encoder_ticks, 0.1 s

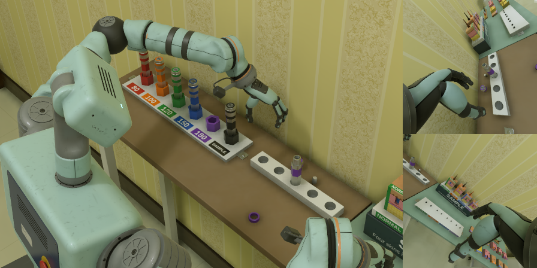R joints 129 134 -83 118 139 -107 47, 317 -471 329, 0 0 -100, 100 0 0, 81, tips 13 -10 103, 18 89 104, 3 90 105. L joints 95 57 -75 95 107 -62 31, 563 77 156, -1 0 -100, -67 74 1, 53, tips 13 -6 104, 20 -72 105, 5 -72 105. Torso joints 224. Base. Camera -212 -875 1237, 39 63 -67, 82 -57 -5
3513,3576,1103,3387,3630,834,2579,81,13,-10,103,18,89,104,3,90,105,3132,2693,1193,3133,3261,1345,2398,53,13,-6,104,20,-72,105,5,-72,105,224,0,0,2048

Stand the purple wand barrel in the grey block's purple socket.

3513,3577,1103,3387,3632,834,2578,81,13,-10,103,18,89,104,3,90,105,3184,2602,1143,3110,3148,1339,2622,53,13,-7,104,20,-72,105,5,-72,105,224,0,0,2048
